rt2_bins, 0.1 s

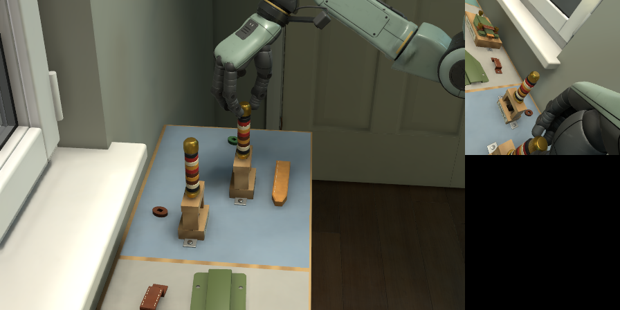R 509 117 192, -1 0 -100, 60 80 -1, 18, tips 19 36 149, 31 74 150, 8 74 150, -13 52 68. Camera 33 1152 813, 37 -76 -54, -90 -43 0

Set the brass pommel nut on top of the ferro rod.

0 128 128 128 127 128 102 248 128 127 128 128 128 128 128 128 128 128 127 129
